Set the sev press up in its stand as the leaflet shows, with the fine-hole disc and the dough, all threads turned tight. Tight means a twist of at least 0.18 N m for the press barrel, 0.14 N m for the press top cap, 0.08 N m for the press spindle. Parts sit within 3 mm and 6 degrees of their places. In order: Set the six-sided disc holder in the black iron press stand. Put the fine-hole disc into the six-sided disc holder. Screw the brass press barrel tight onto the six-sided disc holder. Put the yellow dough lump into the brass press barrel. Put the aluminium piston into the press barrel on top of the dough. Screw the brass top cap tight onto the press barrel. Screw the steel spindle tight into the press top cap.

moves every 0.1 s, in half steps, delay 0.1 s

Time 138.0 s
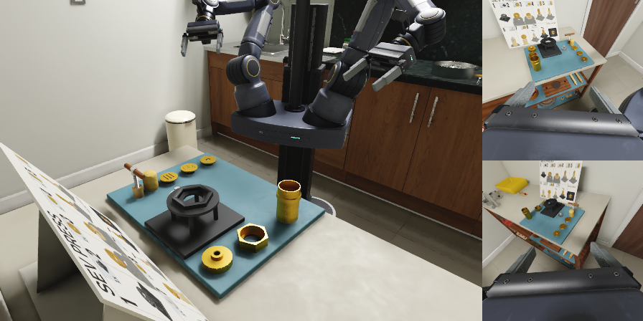C527 R464541526495557418401510513110e524503627 L575549457421555471467502594110e621486545

hold
B500501497
B501503491
R500500500 L500500500 B503506481
B505510471
B506513461
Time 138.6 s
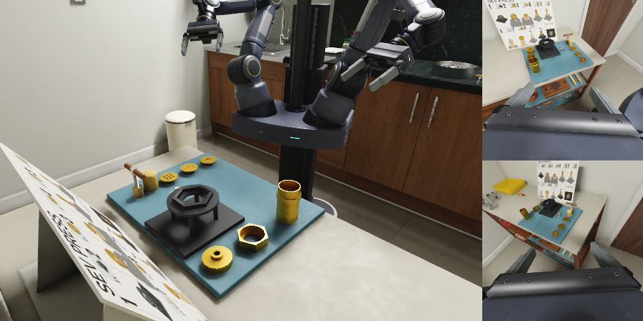C527 R464541529491557418402510518110e529503627 L571549454420555475471502596110e622486540

B507516451
B509518444
B510520437
B511522430
B512524423
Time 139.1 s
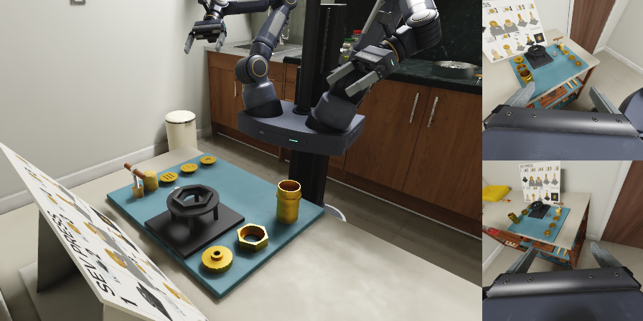C527 R464541540475557422408510537110e547503622 L554549444417555492492502600110e621486519

B514526419
B514527416
B514527416
B514527414
B514526416
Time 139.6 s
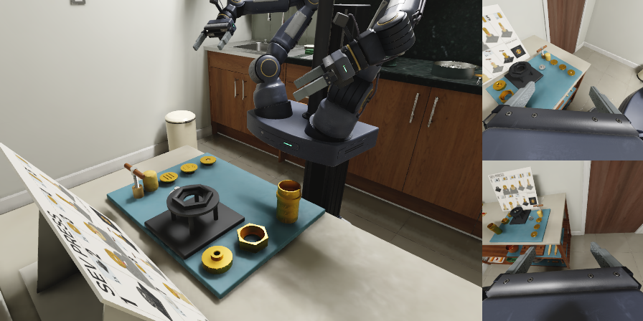C527 R468541555453557433423510563110e572503609 L526549437418555517522502598110e612486488

B514526416
B514526417
B513525422
B512523428
B510521436
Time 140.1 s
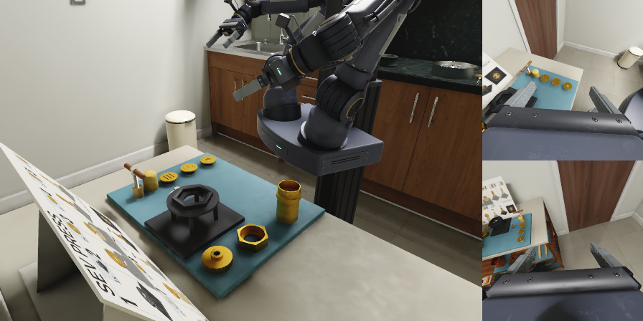C527 R475541567436557449443510582110e590503590 L498549438426555539548502588110e595486463

B509519441
B508516449
B506513459
B505510468
B503507477
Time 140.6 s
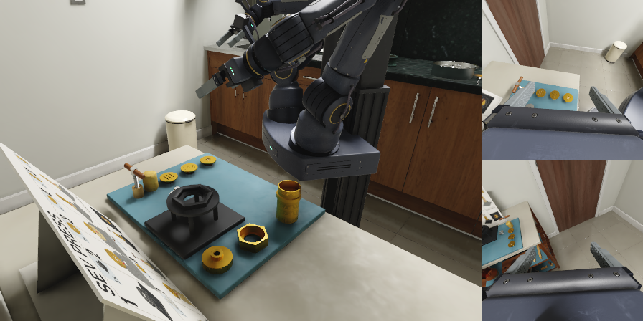C527 R482541573428557460458510590110e599503576 L482549442434555551562502578110e581486451

B502504488
hold
hold
hold
hold
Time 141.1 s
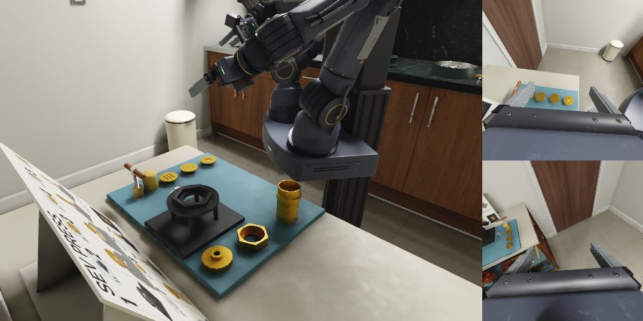C527 R482541574427557462460510591110e600503575 L480549443435555553564502577110e580486449

hold
L504506488500500500460
L510516471500498496500
L518530446500488487500
L526544426501478476500
L534556405501462462500
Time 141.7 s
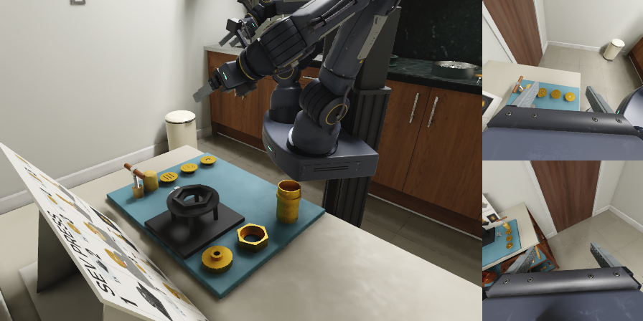C527 R482541574427557462460510591110e600503575 L482553435436559549560498580080e576486449

L538566394500446451500
L538568389498434450500
L540570388496428451500
L541570386492424458500
L540570388490420466500
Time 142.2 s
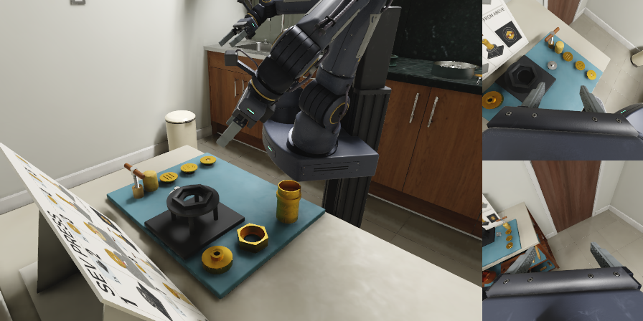C527 R482541574427557462460510591110e600503575 L493570408447583518507483598070e570485447

L539570392488420474500
L538570394486422479500
L533568407484434487500
L527564424486450493500
L521556445490470497500
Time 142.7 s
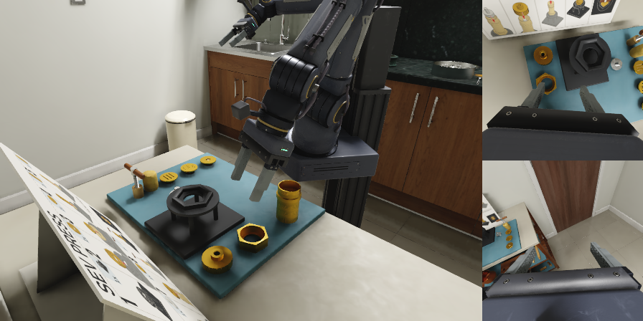C527 R482541574427557462460510591110e600503575 L503589382465591480444497583070e561486440

L513548464494486499500
L507536481
L503524495
L500510500500500500500
L499504502
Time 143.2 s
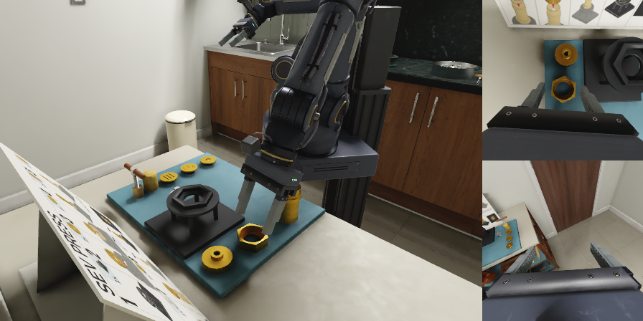C527 R482541574427557462460510591110e600503575 L505598375468591473436500577070e556489434

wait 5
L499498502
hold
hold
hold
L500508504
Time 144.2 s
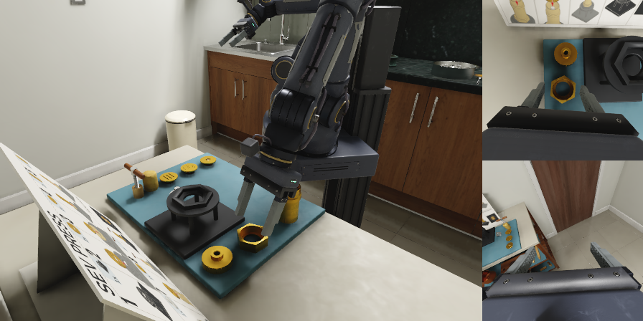C527 R482541574427557462460510591110e600503575 L505599375468591474436500577070e556489434

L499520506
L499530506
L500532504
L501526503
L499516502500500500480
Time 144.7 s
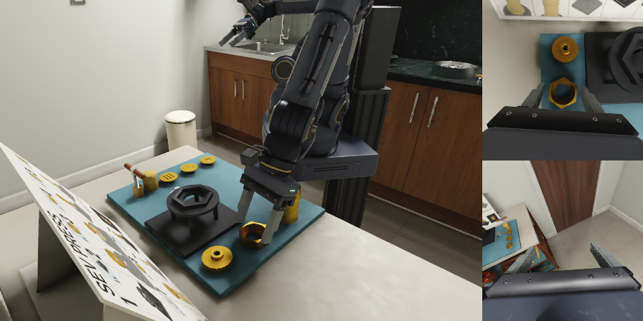C527 R482541574427557462460510591110e600503575 L505605376468591474436500577070e553491430

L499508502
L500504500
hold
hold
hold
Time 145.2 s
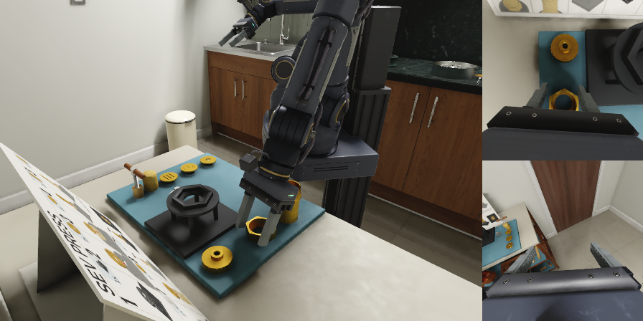C527 R482541574427557462460510591110e600503575 L504607376468591474436500577050e552491429

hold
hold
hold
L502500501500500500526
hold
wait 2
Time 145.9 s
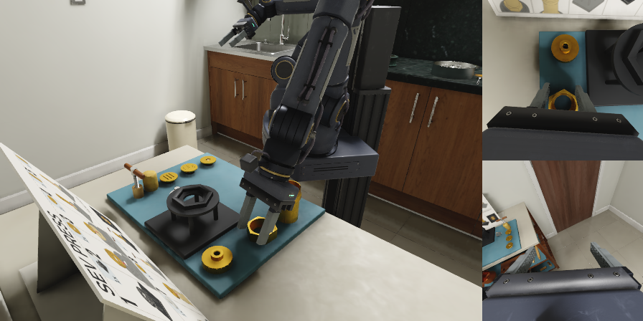C527 R482541574427557462460510591110e600503575 L505607376468591474436500577059e552491429

hold
hold
L502500505504500496500
L508500511512498486500
L512502515517498479500
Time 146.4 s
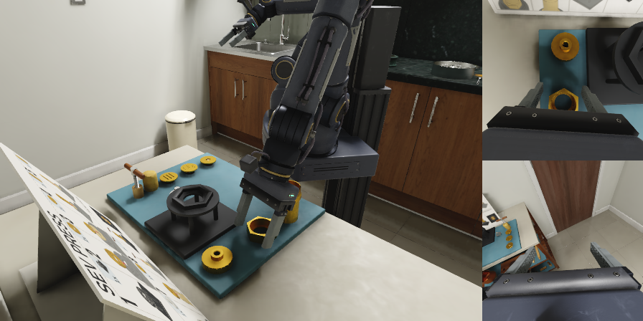C527 R482541574427557462460510591110e600503575 L505607377472593477436499576076e551491430

L514502516519496476500
L517502515520496474500
L516500517522496475500
L516498517521496477500
L514500516518498478500
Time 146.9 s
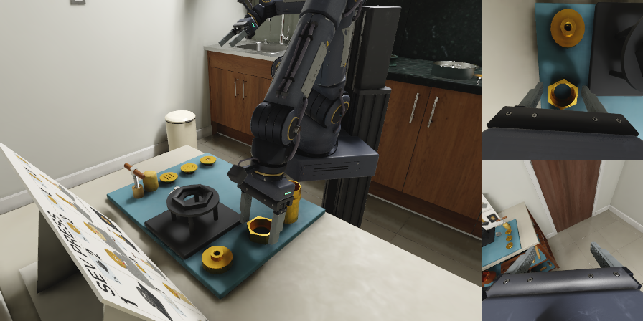C527 R482541574427557462460510591110e600503575 L509607381493600494433500574076e545493428

L510500512513498484474
L506502505
hold
L499500502
L499500502
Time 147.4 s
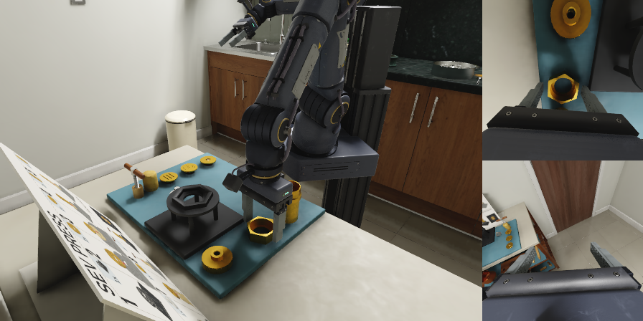C527 R482541574427557462460510591110e600503575 L510608382500600500432500574061e542494427

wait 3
L500500500500500500492
hold
hold
L500484500
L499466502500502500500
L487444504500506500500
L470430510500512500500
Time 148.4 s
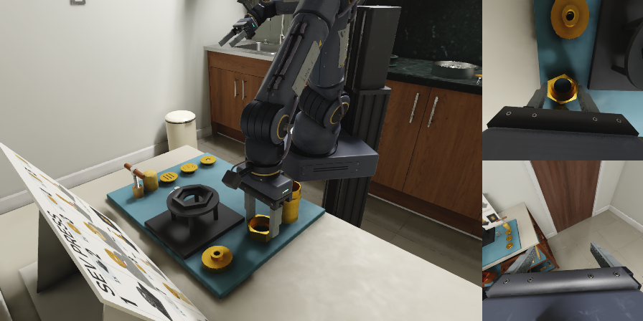C527 R482541574427557462460510591110e600503575 L510604382500600500433500574058e545492430

L445422515500524500500
L425422520500534500500
L407430525500540500500
L400444526500540500500
L402462525500536500500
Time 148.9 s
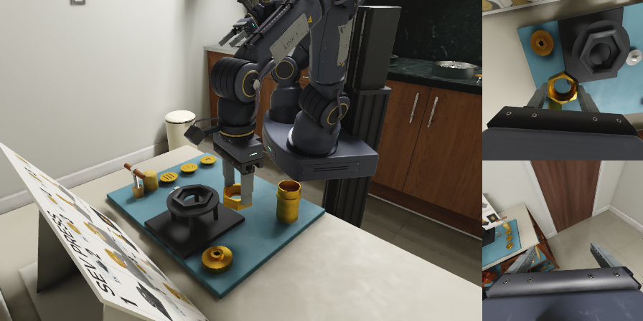C527 R482541574427557462460510591110e600503575 L492585386500600500455500589058e543491432

L410478524499530502500
L430500519499518502500
L453518514500510500500
L476524508
L491518504
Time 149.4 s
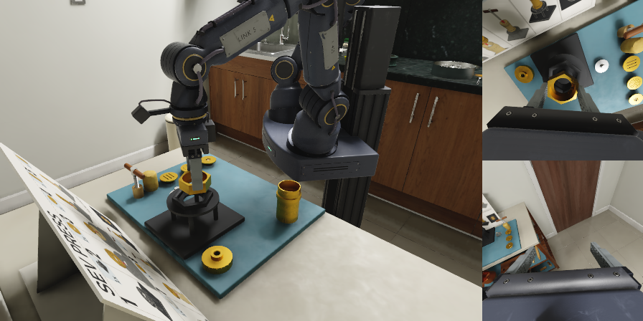C527 R482541574427557462460510591110e600503575 L474584391500600500472500596058e533494431

L499508502
L502502501
hold
L502498501
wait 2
L503498499
L504500500
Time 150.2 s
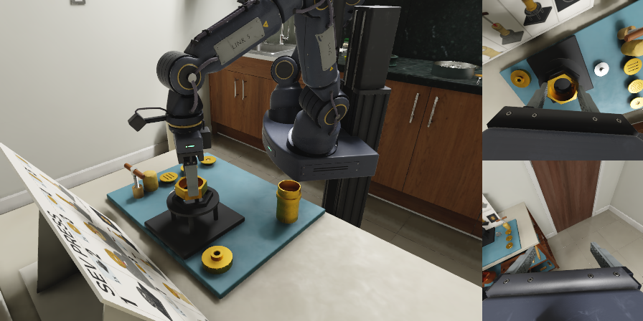C527 R482541574427557462460510591110e600503575 L473587391500600500472500596058e533495430

L504502500
L504506500e505502494
L502508501
L502508501
L499508502
